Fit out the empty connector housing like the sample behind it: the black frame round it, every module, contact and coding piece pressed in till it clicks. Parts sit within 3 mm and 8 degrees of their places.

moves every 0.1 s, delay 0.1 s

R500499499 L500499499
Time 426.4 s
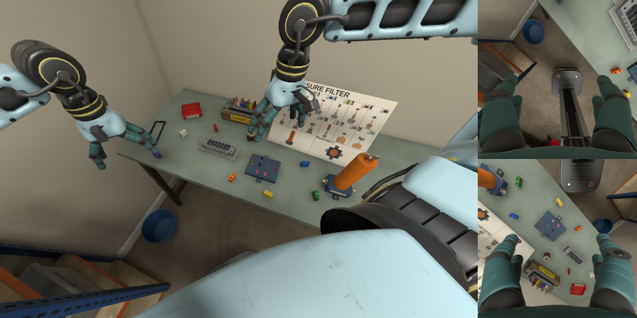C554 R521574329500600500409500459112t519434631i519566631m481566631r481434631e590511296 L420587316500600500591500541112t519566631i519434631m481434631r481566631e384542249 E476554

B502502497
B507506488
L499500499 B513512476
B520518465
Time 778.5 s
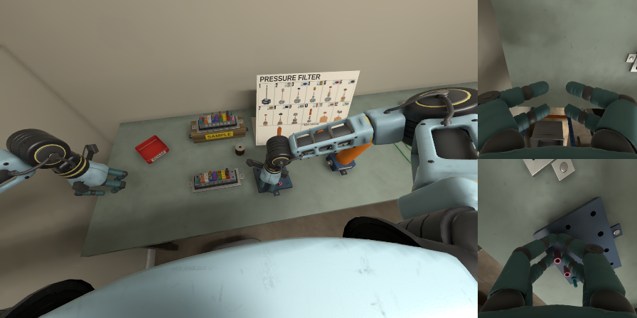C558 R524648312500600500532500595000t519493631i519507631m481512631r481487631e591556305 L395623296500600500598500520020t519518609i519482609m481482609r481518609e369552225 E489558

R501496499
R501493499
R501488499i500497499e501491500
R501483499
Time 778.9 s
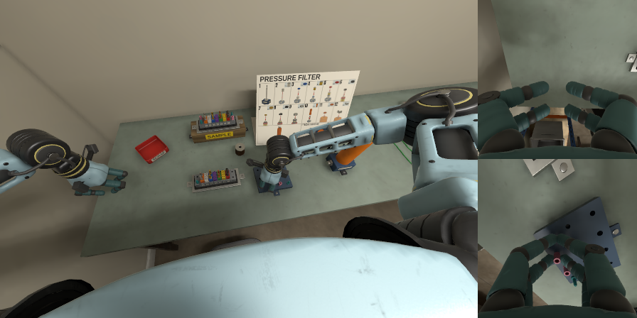C558 R524647312500600500532500595000t519493630i519506630m481511631r481488631e591555305 L395623296500600500598500520020t519518609i519482609m481482609r481518609e369552225 E489558

R500474500
R496466499
R480461498
R460462497
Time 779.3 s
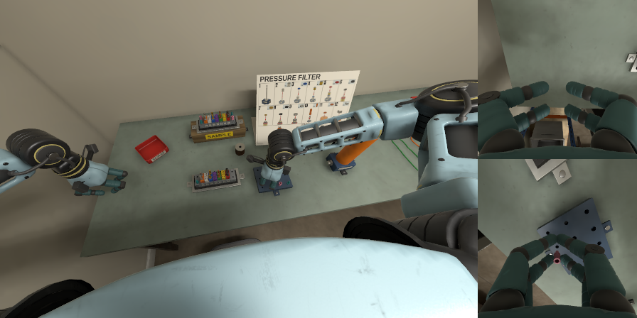C558 R523638312500600500532500595000t519493630i519506630m481511631r481488631e592550305 L395623296500600500598500520020t519518609i519482609m481482609r481518609e369552225 E489558

R440473496
R428485495
R421494494e424503527
R419497493e421505519 Le500500501
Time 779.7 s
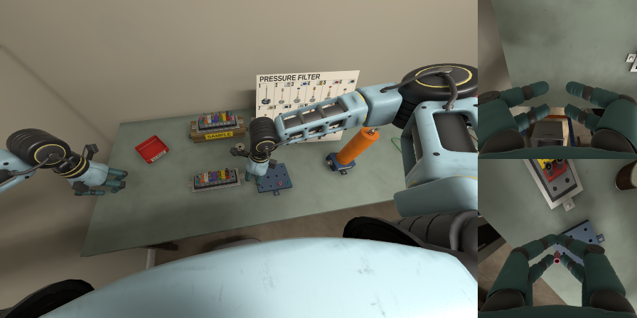C558 R508630311501600500532500595000t519493630i519506630m481511631r481488631e579548311 L395623296500600500598500520020t519518609i519482609m481482609r481518609e369552226 E489558

R419499493e421506513
R419500493
R419499493
R420500493
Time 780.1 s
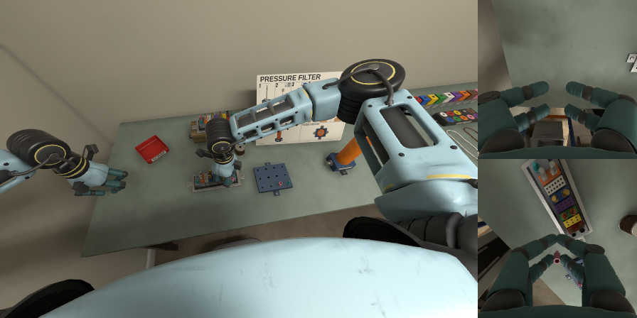C558 R479630309501600500532500595000t519493630i519506630m481511631r481488631e548551316 L395623296500600500598500520020t519518609i519482609m481482609r481518609e369552225 E489558

R429505494
R440510495
R459516496
R477518498
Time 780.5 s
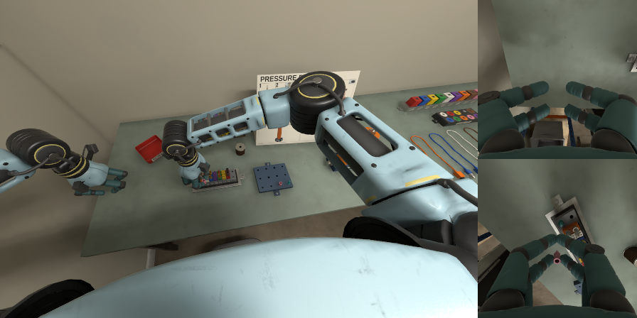C558 R458631307501600499532500595000t519493630i519506630m481511631r481488631e532554312 L395623296500600500598500520020t519518609i519482609m481482609r481518609e370552225 E489558

R490515499
hold
hold
hold
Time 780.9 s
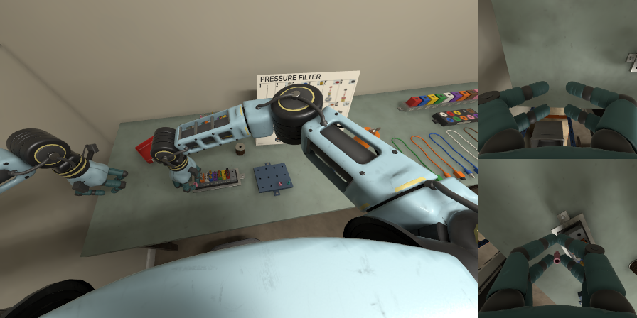C558 R452636307500600500532500595000t519493630i519506630m481511631r481488631e525558310 L395623296500600500598500520020t519518609i519482609m481482609r481518609e370552225 E489558

hold
hold
R501494504
R500489510
R498490522
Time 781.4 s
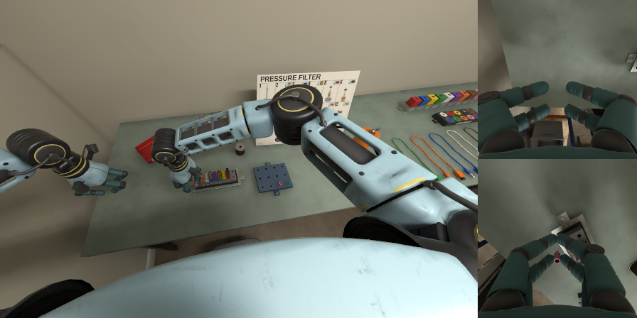C558 R452636307500600500532500595000t519493630i519506630m481511631r481488631e525558310 L395623296500600500598500520020t519518609i519482609m481482609r481518609e370552225 E489558

R496495531
R496505531
R497513525
R499516515
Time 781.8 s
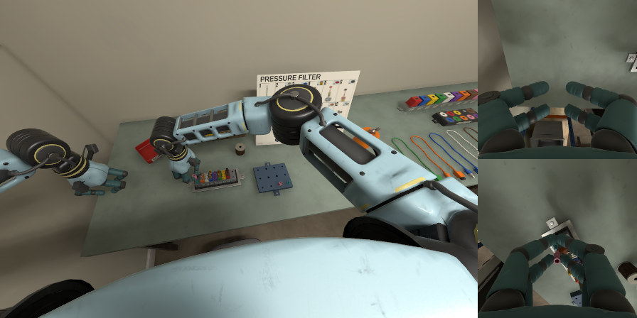C558 R450634315500600500532500595000t519493630i519506630m481511631r481488631e524558309 L395623296500600500598500520020t519518609i519482609m481482609r481518609e370552225 E489558

R500515507
R501512502
R502508499
R502504499
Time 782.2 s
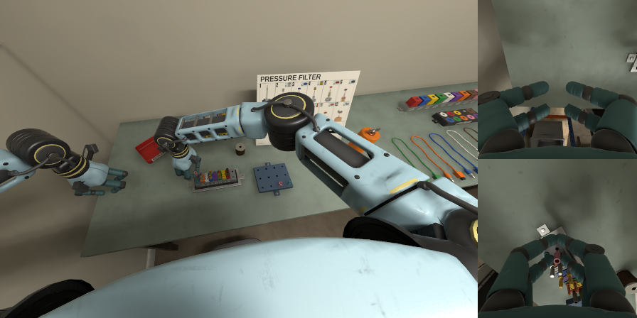C558 R450639319500600500532500595000t519493630i519506630m481511631r481488631e522562307 L395623296500600500598500520020t519518609i519482609m481482609r481518609e370552225 E489558

hold
hold
R501500499
hold
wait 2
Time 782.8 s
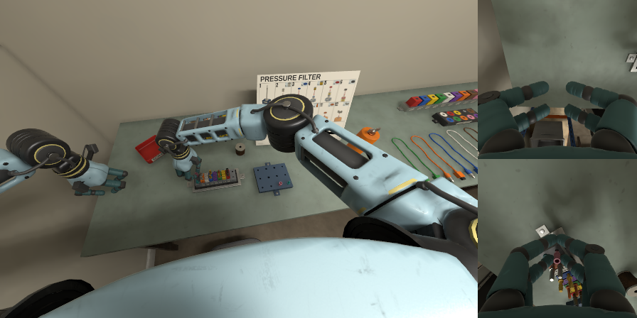C558 R450640319500600500532500595000t519493630i519506630m481511631r481488631e522562307 L395623296500600500598500520020t519518609i519482609m481482609r481518609e370552225 E489558

hold
R501500499
R501501499
hold
R502502499
R502502499
hold
